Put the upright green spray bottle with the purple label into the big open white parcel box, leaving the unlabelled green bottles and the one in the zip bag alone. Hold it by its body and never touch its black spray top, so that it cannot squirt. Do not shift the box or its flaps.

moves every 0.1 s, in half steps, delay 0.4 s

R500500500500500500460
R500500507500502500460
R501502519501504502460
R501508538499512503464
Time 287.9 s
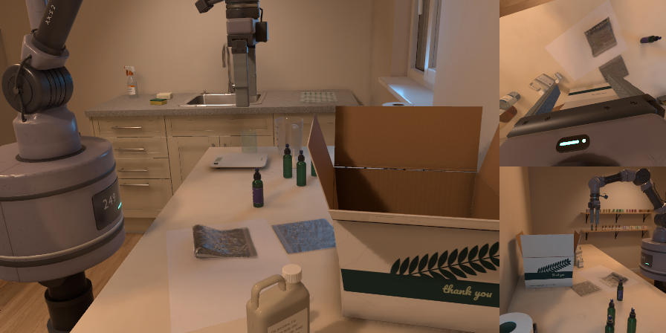C518 R498534465500600500513500599110e423456491

R501514559501520504500
R501520577503526508500
R501524584504532509500
R501528584504534509500
R498530580504534507500
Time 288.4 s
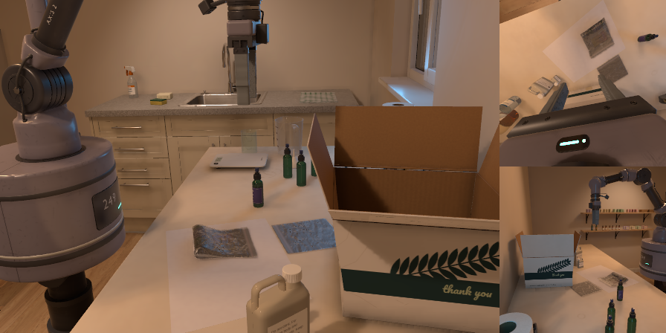C518 R498535473498600500522501598069e423455494

R499530575506534506500
R501530569507534507500
R500534565508536509500
R502534564507536507500
R501534562507534507500
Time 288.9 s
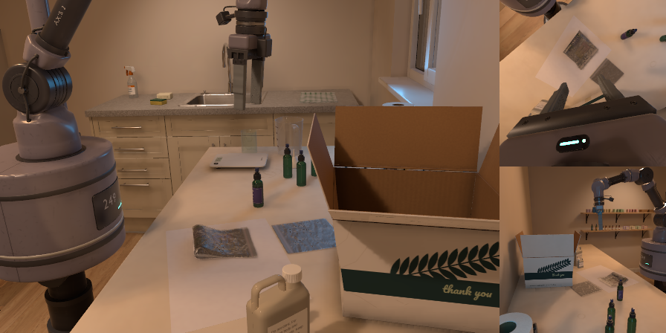C518 R498544497490599505554501584068e427457501

R501536562508534504500
R502538561509534503500
R503538558509534503500
R502540557509536503500
R502542557509536503500
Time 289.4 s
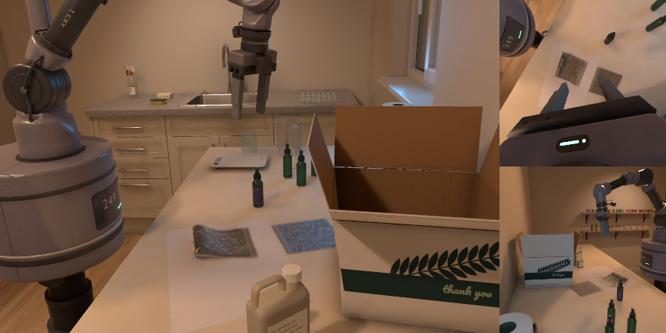C518 R498553513487598514577501564068e431460505

R504546557509536503500
R504548557511534502500
R506552556510534501500
R506554556510536501500
R506560556512536499500
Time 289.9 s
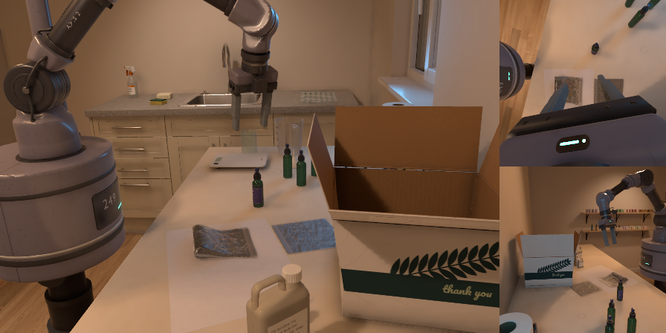C518 R498564530489596525594501535068e435463509

R507570558511536498500
R506570552508532497500
R504564543508526497500
R506550530505516497500
R505536518503508498500
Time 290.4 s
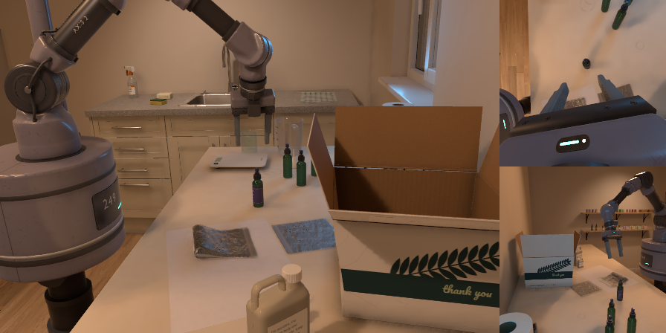C518 R500581546498593536600501502068e439468514

R502524511
R502512506
R501506502
hold
hold
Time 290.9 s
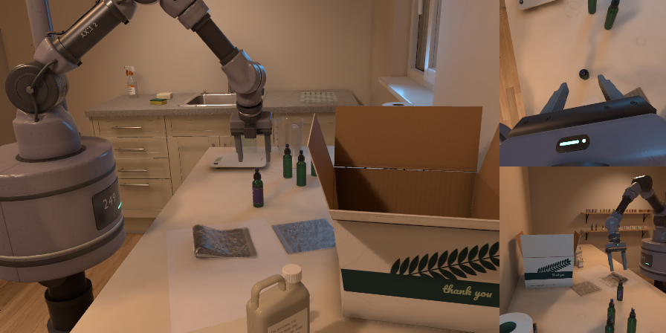C518 R501593554504592540599501488068e443473517

R500500500
R501510504
R502524511
R506546520
R507564529
R506564530
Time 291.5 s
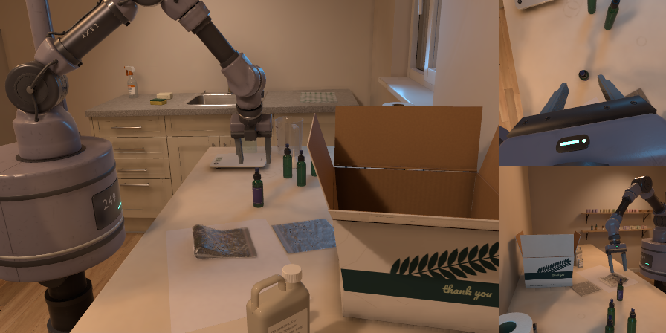C518 R501595554504592540599500488068e444474518

R504556524
R501540516
R501528512
R500516507
R502508503
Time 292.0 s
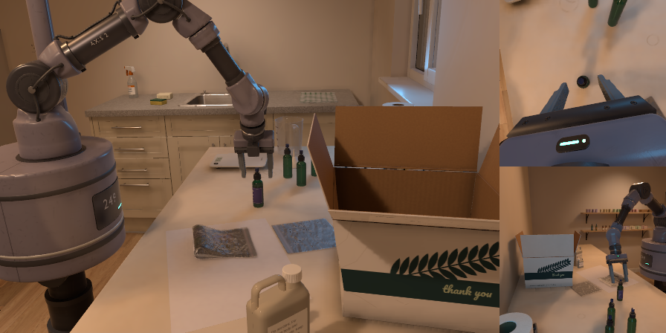C518 R502610561504592540599501489068e450485523

hold
hold
hold
R500500500500500500460
hold
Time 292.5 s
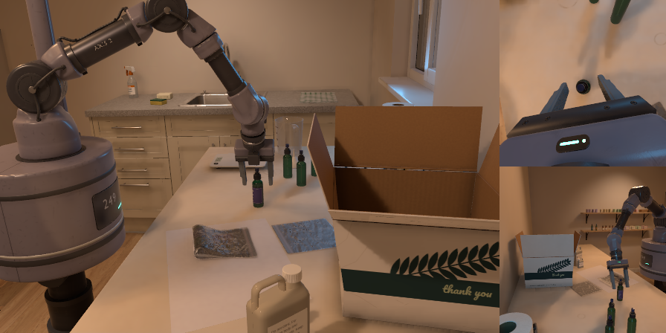C518 R502614563504592540599500488068e452489524

hold
hold
hold
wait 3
R500494500
R500486500
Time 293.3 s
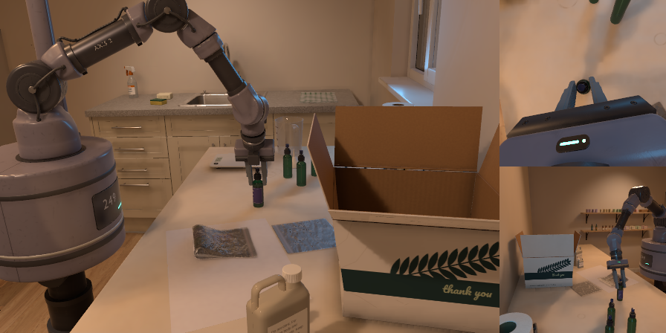C518 R502614563504592540599500488031e452489524

R500470500
R500450500
R502426499500504500500
R507406496500510500500
R514394493500518500500
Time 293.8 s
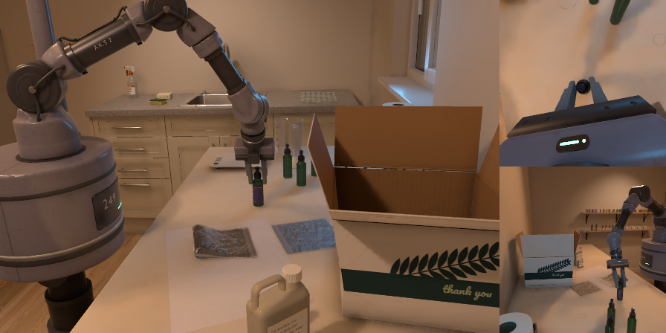C518 R502611563504592540599500488031e451486524

R523392487500528500500
R529396483501534502500
R532400479501536502500
R533404473498538501500
R530410470498538501500
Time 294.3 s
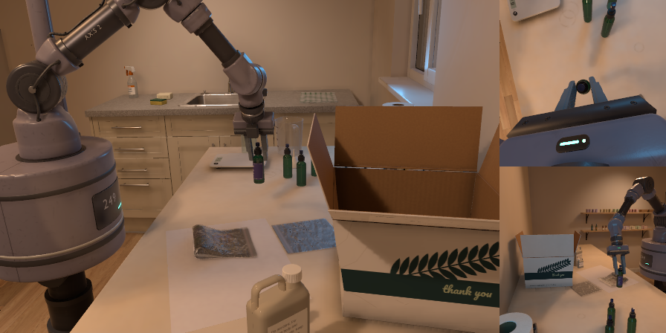C518 R505588561509592539598499478031e440470521

R530416466500538500500
R530418458500538500500
R528422452500538500500
R526424449500538500500
R526426442500538500500
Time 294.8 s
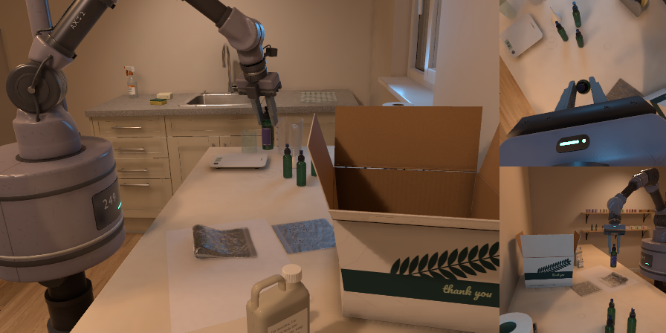C518 R514559553523592533582500442031e429459517

R529428435498538501500
R529434428498538501500
R529438418499538498500
R531446410499536498500
R534454403498536501500
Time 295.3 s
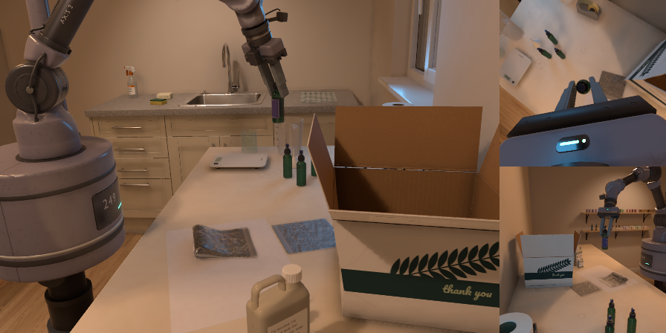C518 R521538538533592523555501417031e423454512

R536462399498536501500
R539470397497534499500
R538478395499534498500
R540484394499532498500
R541492403497528499500
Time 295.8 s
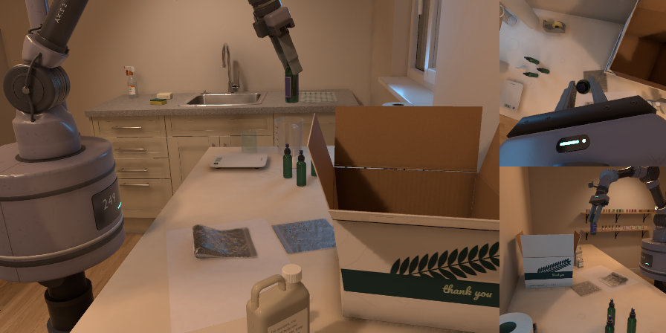C518 R529525516538592511527501404031e424455506

R537496418498522501500
R530498437499516498500
R522500454499510498500
R512502471499506498500
R507502486499504498500
